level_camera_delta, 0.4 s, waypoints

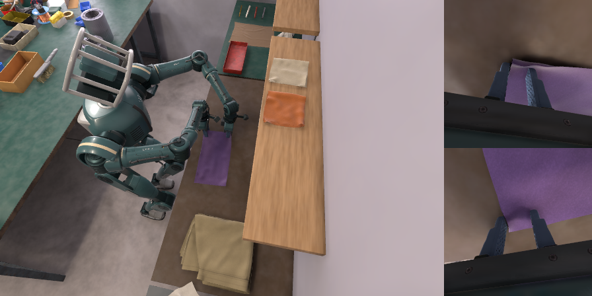R -86 1135 810, 12 99 -6, -12 -4 -99, 36. L 36 1136 801, -5 100 -4, -13 -5 -99, 26. Base. Camera 1929, 0 85 53, 100 0 0

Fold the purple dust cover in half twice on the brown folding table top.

R500503494499500500495 L499503495499500501495
